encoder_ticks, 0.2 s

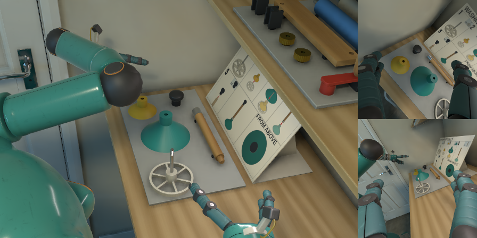R joints 5 59 42 135 124 -54 80, 358 -239 304, 49 87 -10, 81 -49 -32, 126, tips 0 -75 146, 12 74 147, -12 74 147. L joints 132 -7 115 131 -48 -88 21, 523 369 223, 81 0 -58, 29 -86 41, 126, tips 0 75 145, 12 -74 147, -12 -74 147. Torso joints 453. Base. Camera -92 -597 944, 51 59 -63, 77 -63 3
2103,2724,2521,3580,3458,1428,2961,126,0,-75,146,12,74,147,-12,74,147,3547,1967,3358,3534,1505,1049,2288,126,0,75,145,12,-74,147,-12,-74,147,453,0,0,2048

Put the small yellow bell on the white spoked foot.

2101,2721,2515,3579,3456,1427,2958,126,0,-75,146,12,74,147,-12,74,147,3496,1962,3402,3529,1648,1064,2292,126,0,75,145,12,-74,147,-12,-74,147,454,0,0,2048
